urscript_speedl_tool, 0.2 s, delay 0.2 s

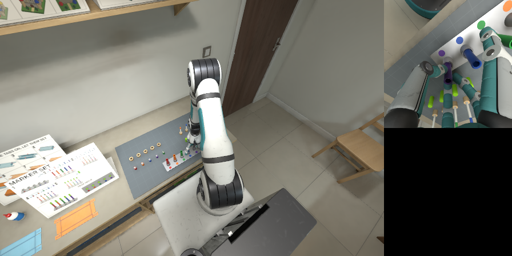R 20 913 534, 0 100 0, -55 0 84, 14, tips 0 -15 146, 89 -29 145, 9 13 146, -9 12 146, -89 -29 145. Base. Camera 1000, 0 80 60, 100 0 0

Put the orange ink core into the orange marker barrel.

speedl(in_tool([0.007, 0.132, -0.125, 0.00, 0.00, 0.00]), a=5)
rq_move(206)
set_thumb([0.000, 0.000, 0.000])
set_index([0.042, -0.016, -0.033])
set_middle([-0.002, -0.006, 0.002])
set_ring([0.000, 0.000, 0.000])
set_little([-0.032, -0.009, -0.023])
set_base([0.000, 0.000, 0.00])
